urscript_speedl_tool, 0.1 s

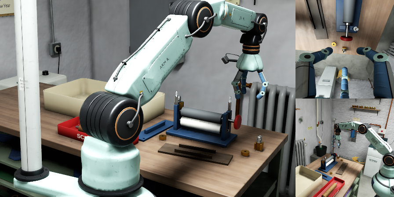R 358 430 1417, -1 100 -1, 85 2 53, 69, tips 0 -43 147, 37 21 147, -37 21 147. Base. Camera 638, 0 30 95, 100 0 0

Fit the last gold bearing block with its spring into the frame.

speedl(in_tool([-0.154, 0.116, 0.113, 0.00, 0.02, 1.58]), a=5)
rq_move(130)
set_thumb([0.000, 0.000, 0.000])
set_index([0.000, 0.000, 0.000])
set_middle([0.000, 0.000, 0.000])
set_base([0.000, 0.000, 0.00])
